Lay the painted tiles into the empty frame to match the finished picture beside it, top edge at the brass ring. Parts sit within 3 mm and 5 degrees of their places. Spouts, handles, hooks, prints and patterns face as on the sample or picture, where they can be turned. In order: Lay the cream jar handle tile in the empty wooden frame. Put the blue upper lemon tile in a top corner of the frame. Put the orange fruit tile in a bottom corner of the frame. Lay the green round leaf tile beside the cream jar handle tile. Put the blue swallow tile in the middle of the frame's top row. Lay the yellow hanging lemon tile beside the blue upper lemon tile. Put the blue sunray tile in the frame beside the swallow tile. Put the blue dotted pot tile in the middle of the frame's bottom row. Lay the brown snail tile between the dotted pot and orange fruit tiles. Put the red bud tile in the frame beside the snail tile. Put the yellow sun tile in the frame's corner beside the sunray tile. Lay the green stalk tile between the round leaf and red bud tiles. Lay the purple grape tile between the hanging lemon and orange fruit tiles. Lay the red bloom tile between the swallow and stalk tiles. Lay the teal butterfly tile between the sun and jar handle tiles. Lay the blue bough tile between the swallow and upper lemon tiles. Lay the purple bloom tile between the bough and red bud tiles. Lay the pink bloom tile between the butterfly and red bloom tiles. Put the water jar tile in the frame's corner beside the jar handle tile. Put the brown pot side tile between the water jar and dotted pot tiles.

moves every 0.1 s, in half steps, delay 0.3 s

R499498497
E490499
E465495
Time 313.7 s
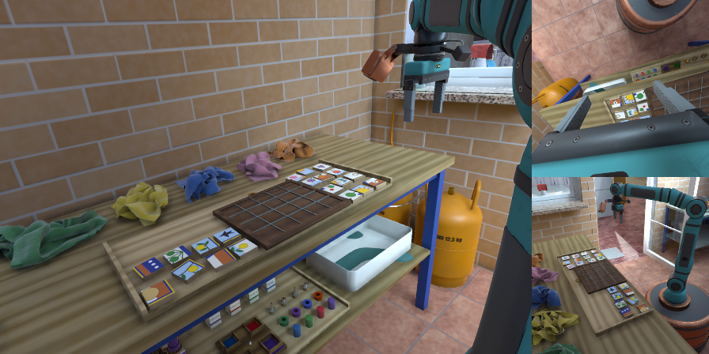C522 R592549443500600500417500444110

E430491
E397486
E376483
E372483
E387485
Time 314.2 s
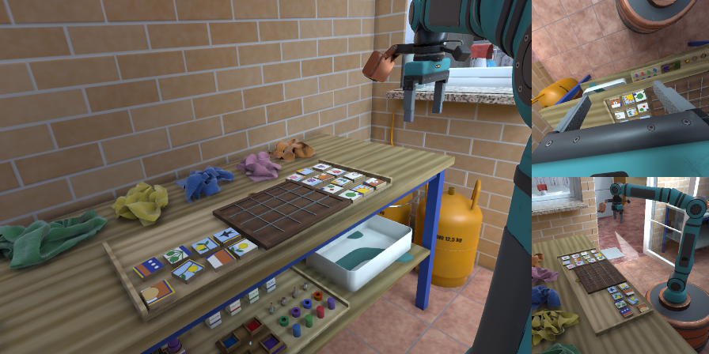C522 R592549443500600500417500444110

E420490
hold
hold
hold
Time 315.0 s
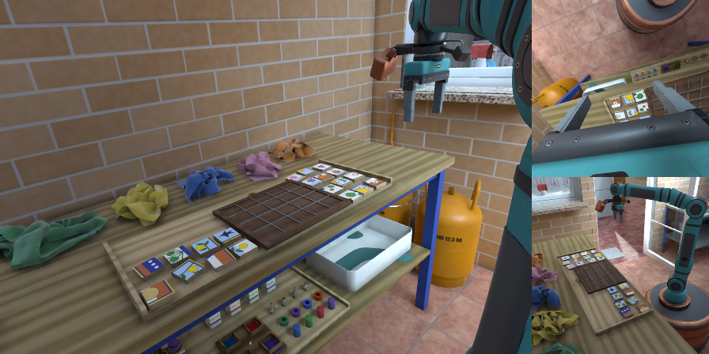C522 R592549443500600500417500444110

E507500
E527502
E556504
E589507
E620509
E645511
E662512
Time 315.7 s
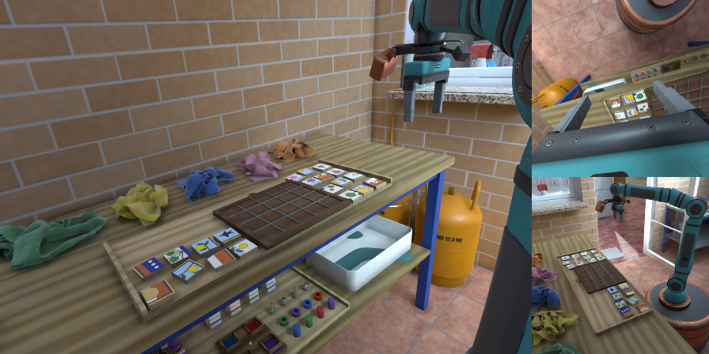C522 R592549443500600500417500444110

E670513
E669513
E657512
E637510
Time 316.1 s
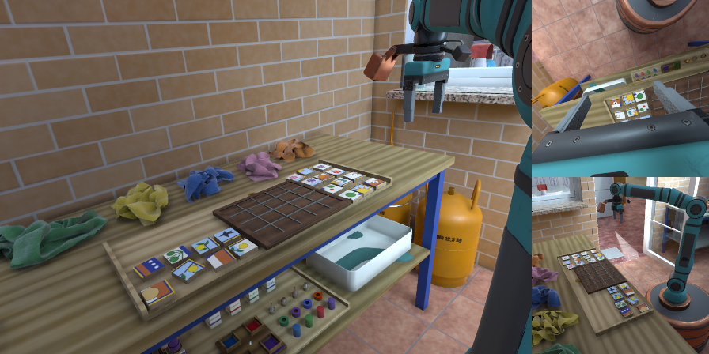C522 R592549443500600500417500444110

E609508
E576505
hold
hold
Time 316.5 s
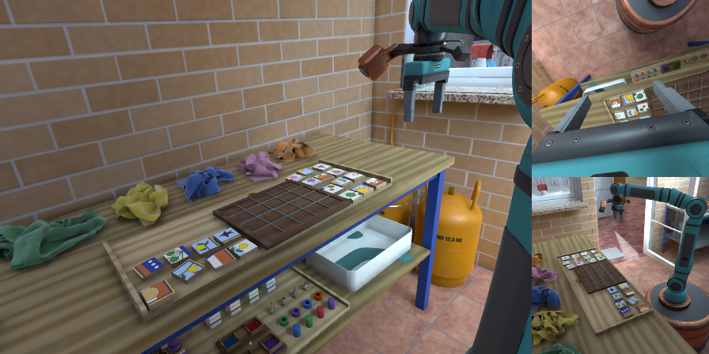C522 R592549443500600500417500444110

hold
hold
hold
hold
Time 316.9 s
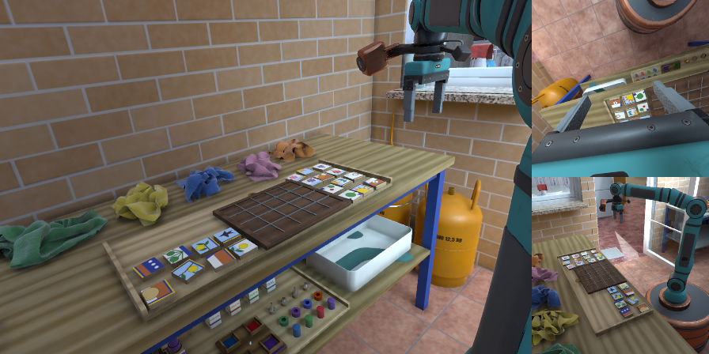C522 R592549443500600500417500444110

hold
E494504
E475517
E445536
E410559
E378579
E355593
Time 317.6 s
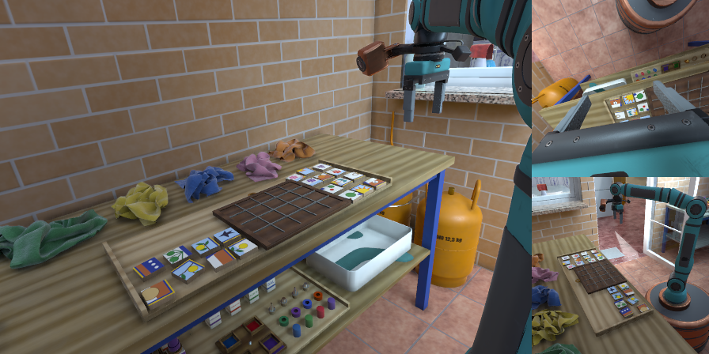C522 R592549443500600500417500444110

E344601
E346599
E361590
E386573
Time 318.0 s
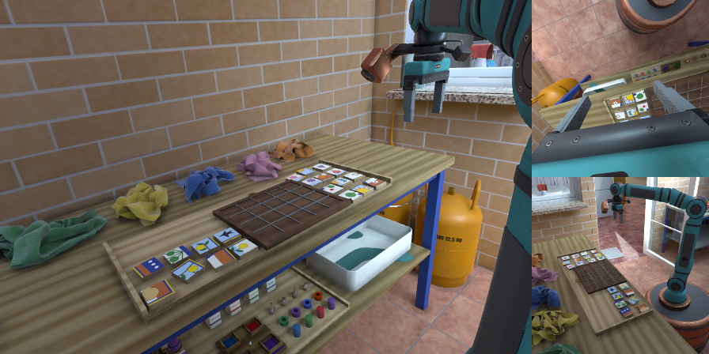C522 R592549443500600500417500444110

E422551
hold
hold
hold
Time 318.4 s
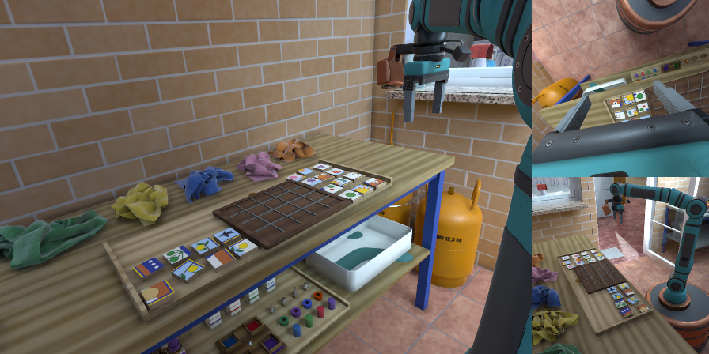C522 R592549443500600500417500444110

hold
hold
hold
hold
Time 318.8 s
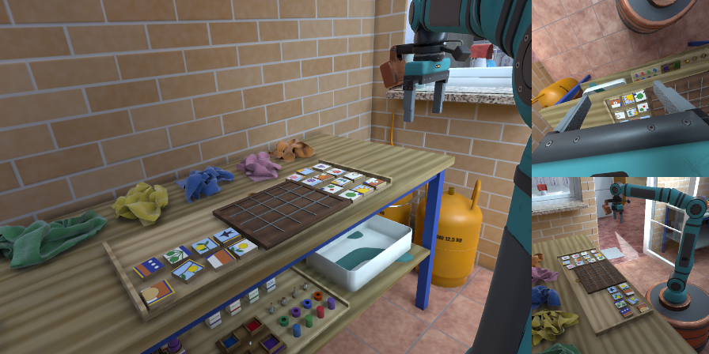C522 R592549443500600500417500444110

R494502508500492500500
R489510524500482500491
R481524548500466500500
R474538568500454500486
R467554584500442500500
R462568594501436501492
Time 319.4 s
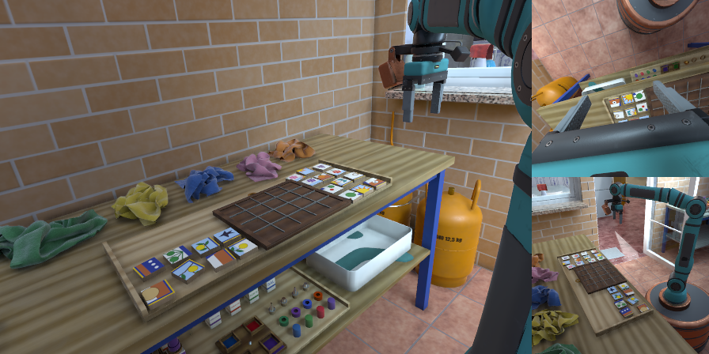C522 R591550445500600500420500440106

R460578598501430502500
R462582600501430502491
R461586599500430500500
R461588600502432499491
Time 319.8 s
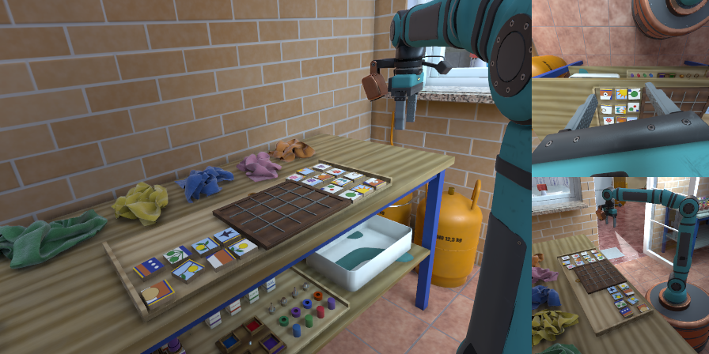C522 R587557457500600499438500421084

R459592600502430499500
R459594599502430502491
R459598599500430502500
R463600599500432502500
